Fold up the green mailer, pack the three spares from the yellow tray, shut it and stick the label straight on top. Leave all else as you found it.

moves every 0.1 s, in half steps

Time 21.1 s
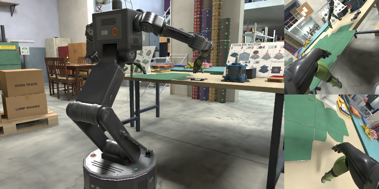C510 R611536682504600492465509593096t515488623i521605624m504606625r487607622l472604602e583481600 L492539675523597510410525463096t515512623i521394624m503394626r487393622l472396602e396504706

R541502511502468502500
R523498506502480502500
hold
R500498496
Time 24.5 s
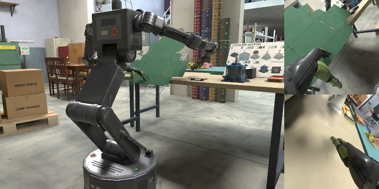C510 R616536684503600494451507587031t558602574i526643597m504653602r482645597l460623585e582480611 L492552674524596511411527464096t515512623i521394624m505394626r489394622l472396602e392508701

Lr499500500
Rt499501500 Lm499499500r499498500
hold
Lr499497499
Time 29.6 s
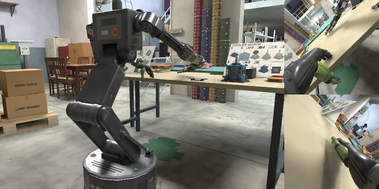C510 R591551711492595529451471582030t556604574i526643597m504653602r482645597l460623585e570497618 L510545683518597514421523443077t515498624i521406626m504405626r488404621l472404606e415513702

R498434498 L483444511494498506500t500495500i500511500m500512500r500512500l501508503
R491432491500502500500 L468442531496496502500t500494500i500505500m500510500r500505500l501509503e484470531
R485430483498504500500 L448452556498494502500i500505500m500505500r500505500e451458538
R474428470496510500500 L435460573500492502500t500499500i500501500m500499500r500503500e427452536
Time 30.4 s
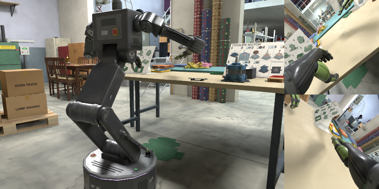C510 R580520697497597525468475591030t556604574i526643597m504653602r482645597l460623585e582487591 L487526710514598513427519434055t515487624i521418625m504415625r488415622l473413609e391494713

R451422442492522505500 L430464582498490502500e416426500
R452424444492522505500 L430464582500490500500i500498500
R451422442492522503500 L432464579500492500500
R451420442492522503500 L432462581500492502500
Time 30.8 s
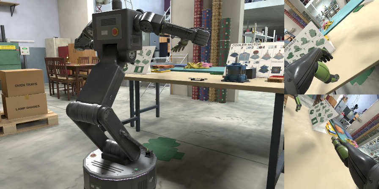C510 R570503684499598520485480597030t556604574i526643597m504653602r482645597l460623585e585476579 L471519728513598513432518429060t515490624i521416625m504416625r488415622l473413609e373477711

R453422441492522505500 L432462581500490502500
R464440455494518504500 L447472562500492500500
R482472477496508502500 L474486528
hold
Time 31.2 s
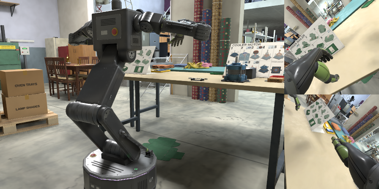C510 R564493676500598517495483598030t556604574i526643597m504653602r482645597l460623585e585469573 L462514739512598514434518427060t515490624i521416625m504416625r488415622l473413609e364467707

hold
hold
hold
hold
R496496496 L500498496
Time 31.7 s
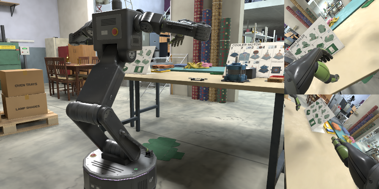C510 R564493676499599517495483598030t556604574i526643597m504653602r482645597l460623585e585469574 L462514739512598514435518427060t515490624i521416625m504416625r488415622l473413609e364467707

L500498496
R498496498 L500498496
hold
hold
hold
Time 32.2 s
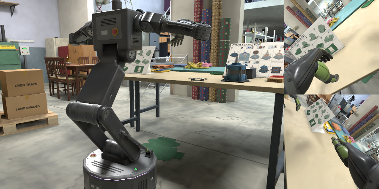C510 R564493676499599517495483598030t556604574i526643597m504653602r482645597l460623585e585469574 L463514738512598514435518427060t515490624i521416625m504416625r488415622l473413609e364468707

B499500496
B497500489
B495500481
B492499473
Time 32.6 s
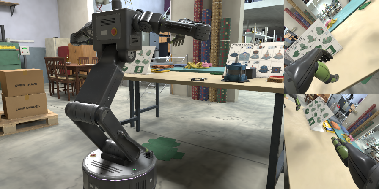C510 R565493672500599517498483599030t556604574i526643597m504653602r482645597l460623585e583469569 L466514737512598513432518429060t515490624i521416625m504416625r488415622l473413609e366467709

B490499466
B488500459
B486500452
B485499445
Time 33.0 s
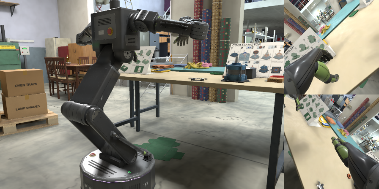C510 R569493651502599517512483598030t556604574i526643597m504653602r482645597l460623585e575469549 L480514730514598511423518439060t515490624i521416625m504416625r488415622l473413609e376467715

B483499440
B482500435
B480500430
B479500426
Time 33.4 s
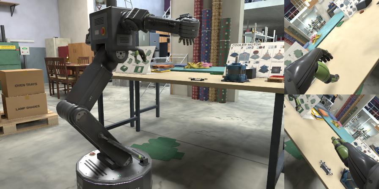C510 R570493621505599516532483593030t556604574i526643597m504653602r482645597l460623585e556469521 L500514716516598508412518456060t515490624i521416625m504416625r488415622l473413609e393467722

B478500423
B478500420
B477500418
B477500418
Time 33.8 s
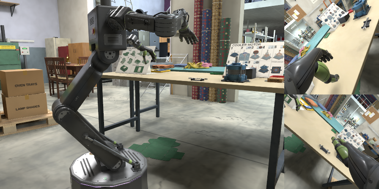C510 R563493585509599514553483583030t556604574i526643597m504653602r482645597l460623585e525469492 L518514694517598504404518479060t515490624i521416625m504416625r488415622l473413609e416467727

B477500418
B477500419
B477500420
B478500422
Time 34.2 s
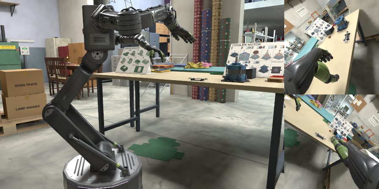C510 R548493552513599512572483567030t556604574i526643597m504653602r482645597l460623585e488469471 L530514669518598500402518503060t515490624i521416625m504416625r488415622l473413609e440468725

B479500424
B480500428
B481499432
B482499437
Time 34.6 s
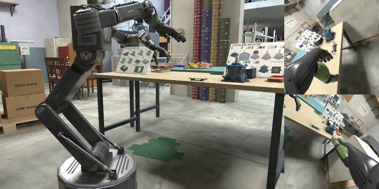C510 R527493526515599509585483550030t556604574i526643597m504653602r482645597l460623585e451469460 L536514645518598496405518524060t515490624i521416625m504416625r488415622l473413609e460468719

B483500443
B485500449
B488499455
B490499462
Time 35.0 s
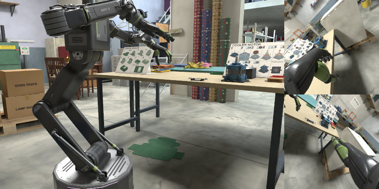C510 R510493512516598506591483537030t556604574i526643597m504653602r482645597l460623585e423469458 L536514628517598493409518538060t515490624i521416625m504416625r488415622l473413609e474468712

B491500470
B493500477
B496500485
B498500493
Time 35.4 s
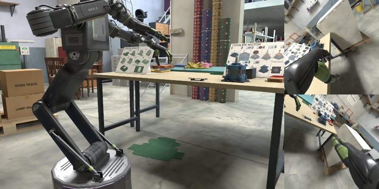C510 R503493507516598505594483531030t556604574i526643597m504653602r482645597l460623585e410469459 L536514621516598492412518544060t515490624i521416625m504416625r488415622l473413609e480468708

hold
hold
hold
hold
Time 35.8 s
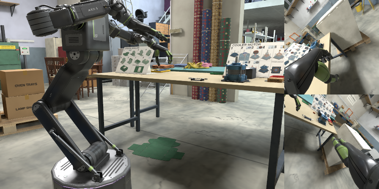C510 R503493507516599505594483531030t556604574i526643597m504653602r482645597l460623585e410469459 L536514621516598492412518544060t515490624i521416625m504416625r488415622l473413609e480468708

L494546502500504498500
L490594503498508498500
L490614503498510498500
L490612503498510496500
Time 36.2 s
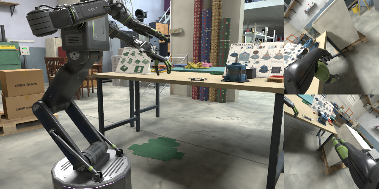C510 R503493507516599505594483531030t556604574i526643597m504653602r482645597l460623585e410469459 L535534621517598490415520549060t515491624i521416625m504416625r488415622l473413609e478472708

L490612503496508496500
L490610503496508496500
L490610503498510496500
L488610503498510496500
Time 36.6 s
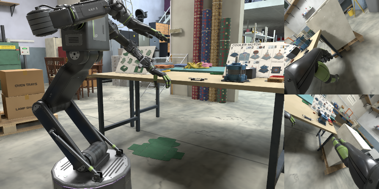C510 R503493507516599505594483531030t556604574i526643597m504653602r482645597l460623585e410469459 L533559621519597487419523554060t515491624i521416625m504416625r488415622l473413609e475483705

L490610503498508496500e484560475
L492610503498508496500
L492610501498510496500
L492602503498508496500
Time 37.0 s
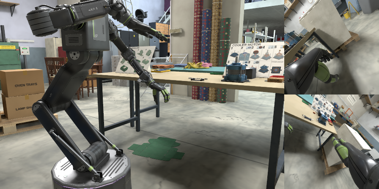C510 R503493507516599505594483531030t556604574i526643597m504653602r482645597l460623585e410469459 L531584622520597484424525559060t515491624i521416625m504416625r488415622l473413609e470498698

L494562502500504498500
L496520502
hold
hold
hold
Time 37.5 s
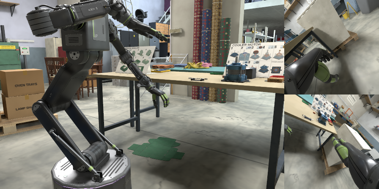C510 R503493507516599505594483531030t556604574i526643597m504653602r482645597l460623585e410469459 L530589622520597484424526560060t515491624i521416625m504416625r488415622l473413609e466504695

hold
L500496500
L502496500
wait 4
L498498500
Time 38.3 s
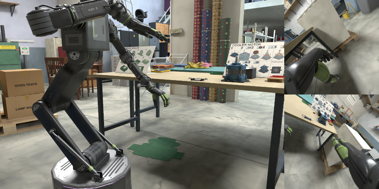C510 R503493507516599505594483531030t556604574i526643597m504653602r482645597l460623585e410469459 L530589622520597484424526560060t515491624i521416625m504416625r488415622l473413609e467504695

L496500496498500502500
L496502494496500502500
L495502492496500504500e492510495
L491504489494500504500
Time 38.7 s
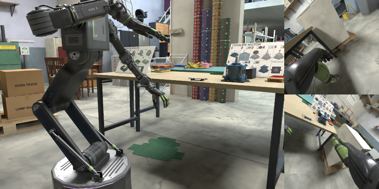C510 R503493507516599505594483531030t556604574i526643597m504653602r482645597l460623585e410469459 L529590620517597482424525559060t515491624i521416625m504416625r488415622l473413609e466505694

L491502485492500505500
L491502485490498507500e487514491
L493502485488498507500e481518489
L491502483486498505500e479520488
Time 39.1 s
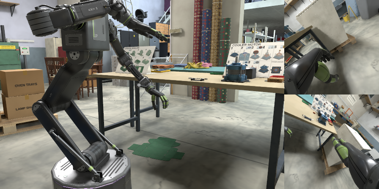C510 R503493507516599505594483531030t556604574i526643597m504653602r482645597l460623585e410469459 L527591617513596474422526557060t515491624i521416625m504416625r488415622l473413609e463508692

L493498483484496505500e479520488
L497496482482492503500
L499496486482490501500
L501496490480488502500
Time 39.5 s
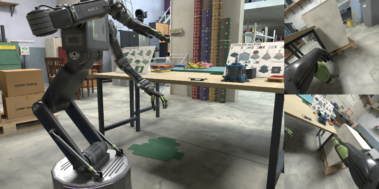C510 R503493507516599505594483531030t556604574i526643597m504653602r482645597l460623585e410469459 L527590613513592462418531548060t515491624i521416625m504416625r488415622l473413609e458513689

L508492495478486500500
L512492503480480498500e462522481
L515494515482476495500e460522481
L516498527483470493500e458522481
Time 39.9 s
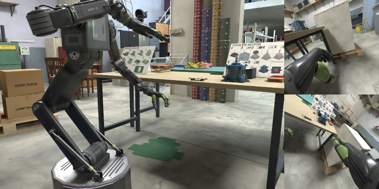C510 R503493507516599505594483531030t556604574i526643597m504653602r482645597l460623585e410469459 L530589614521585452413539529060t515491624i521416625m504416625r488415622l473413609e451517685

L517504541487466493500e456520479
L518508553490462495500e456518477
L515514567494458496500e456516477
L508522582498454500500e454514477
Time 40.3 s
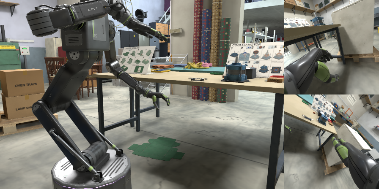C510 R503493507516599505594483531030t556604574i526643597m504653602r482645597l460623585e410469459 L534591627538581456409543500060t515491624i521416625m504416625r488415622l473413609e442521681

L499530594500452504500e454514477
L490538603503450508500e456512477
L478544608505448512500e458510475
L464550609507448515500e460508475
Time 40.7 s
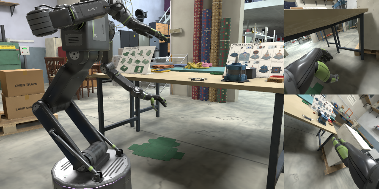C510 R503493507516599505594483531030t556604574i526643597m504653602r482645597l460623585e410469459 L530600650546585474413537466060t515491624i521416625m504416625r488415622l473413609e432523677

L452552606508450519500
L440554603506452524500
L429556596504456526500e468504478
L420556586504458528500e470504476
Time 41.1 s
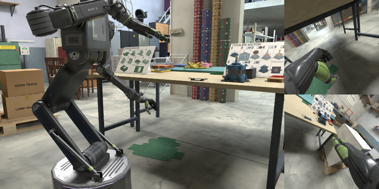C510 R503493507516599505594483531030t556604574i526643597m504653602r482645597l460623585e410469459 L515613673535593492424523439060t515491624i521416625m504416625r488415622l473413609e425524672

L413552573502460528500e470502478
L410548561500464528500e475500482
L410544549498470528500e477500484
L415538541496472526500e479500486
